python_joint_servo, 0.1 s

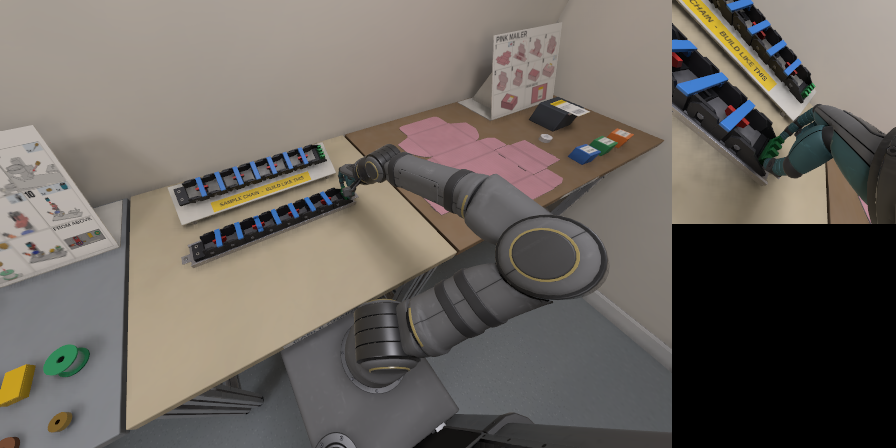R joints -63 -39 -76 124 -47 29 10, 446 -137 891, 11 1 -99, 99 0 11, 21, tips 13 16 105, 13 61 105, 5 37 53. Torso joints 409. Base. Head -27 52. Camera 6 124 1375, 55 -29 -78, -46 -89 0
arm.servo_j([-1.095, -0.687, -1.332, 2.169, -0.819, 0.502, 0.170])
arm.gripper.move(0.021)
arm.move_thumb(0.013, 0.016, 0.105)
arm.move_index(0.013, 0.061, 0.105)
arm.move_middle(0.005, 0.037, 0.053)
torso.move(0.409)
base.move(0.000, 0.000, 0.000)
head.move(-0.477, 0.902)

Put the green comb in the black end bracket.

arm.servo_j([-1.145, -0.684, -1.359, 2.130, -0.794, 0.565, 0.157])
arm.gripper.move(0.006)
arm.move_thumb(0.013, 0.028, 0.102)
arm.move_index(0.014, 0.050, 0.103)
